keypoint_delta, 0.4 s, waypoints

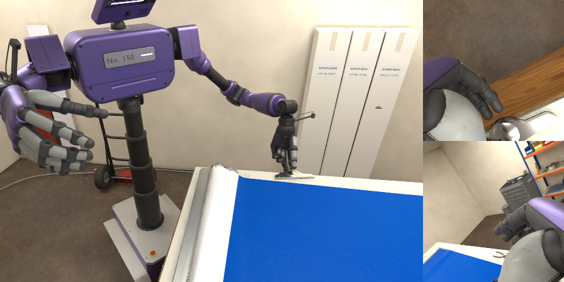R -305 322 616, 92 38 13, 16 -6 -99, 168, tips 26 -19 216, 37 182 218, 7 183 219, -22 184 213, -49 181 180. L 434 914 1243, 0 58 -81, 2 -81 -58, 53, tips 26 -42 217, 41 -121 219, 11 -121 219, -17 -70 116, -37 -68 105. Camera 1840, -1 51 86, 100 1 0

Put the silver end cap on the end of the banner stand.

R499500500500499501501499501t500500500 L499502492505502500505502500t500500500i500500500m500500500r500500500l500500500
